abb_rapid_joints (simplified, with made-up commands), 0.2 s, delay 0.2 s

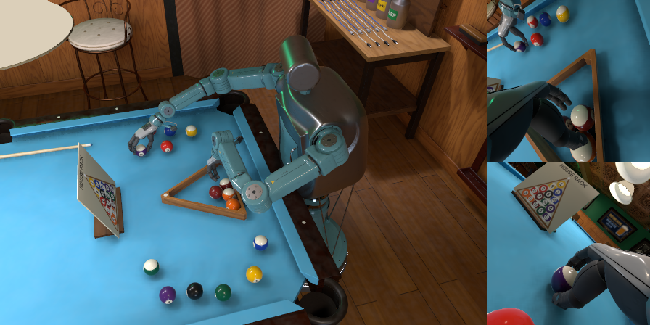R joints 79 41 -84 52 102 -19 -24, 731 -319 787, 29 11 -95, 89 33 31, 52, tips 15 13 124, 21 80 126, 4 80 125. L joints 78 13 -77 102 61 -92 33, 421 -8 828, -26 33 -91, -58 70 42, 63, tips 16 -8 124, 21 -86 125, 4 -85 125. Torso joints 223. Base. Camera 684 1186 2063, -20 -70 -68, -96 27 1
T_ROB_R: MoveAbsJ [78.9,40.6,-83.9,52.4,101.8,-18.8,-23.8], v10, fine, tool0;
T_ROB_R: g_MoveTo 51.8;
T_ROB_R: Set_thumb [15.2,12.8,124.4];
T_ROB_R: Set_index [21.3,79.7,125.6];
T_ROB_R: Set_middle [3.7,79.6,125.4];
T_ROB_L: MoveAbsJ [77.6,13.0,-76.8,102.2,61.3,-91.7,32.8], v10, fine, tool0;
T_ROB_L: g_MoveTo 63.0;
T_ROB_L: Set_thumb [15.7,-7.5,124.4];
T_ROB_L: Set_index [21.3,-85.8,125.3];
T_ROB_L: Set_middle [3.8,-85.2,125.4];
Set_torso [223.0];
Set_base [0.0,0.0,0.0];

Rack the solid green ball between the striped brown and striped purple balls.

T_ROB_R: MoveAbsJ [83.5,42.8,-89.4,56.1,100.9,-18.4,-18.3], v150, fine, tool0;
T_ROB_R: g_MoveTo 36.2;
T_ROB_R: Set_thumb [16.2,26.8,123.4];
T_ROB_R: Set_index [21.3,69.7,124.6];
T_ROB_R: Set_middle [4.7,73.6,124.4];
T_ROB_L: MoveAbsJ [80.0,26.7,-72.1,109.6,67.0,-90.6,26.8], v300, fine, tool0;
T_ROB_L: g_MoveTo 63.3;
T_ROB_L: Set_thumb [15.3,-7.8,124.4];
T_ROB_L: Set_middle [3.8,-85.6,125.4];
